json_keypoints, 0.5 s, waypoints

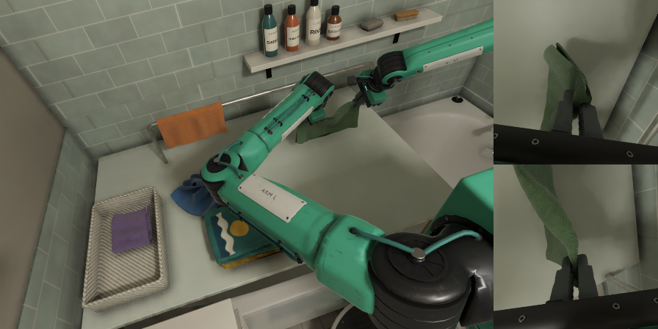R 715 -100 167, 48 9 -87, 88 -5 48, 7. L 715 92 168, 46 -10 -88, 89 4 46, 8. Base. Camera 4 440 820, 66 -10 -74, -29 -95 -13
{"right": {"points": [657.8, -111.2, 271.8, 703.5, -99.4, 160.7, 727.2, -100.7, 173.5]}, "left": {"points": [659.3, 103.6, 273.5, 727.6, 92.7, 174.5, 702.6, 91.5, 161.4]}, "base": [0.0, 0.0, 0.000]}

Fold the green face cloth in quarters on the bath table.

{"right": {"points": [632.8, -105.1, 228.9, 677.4, -93.3, 117.3, 700.9, -94.5, 129.8]}, "left": {"points": [634.0, 109.2, 230.7, 699.7, 97.9, 130.1, 677.1, 96.9, 118.7]}, "base": [0.0, -0.2, -0.001]}
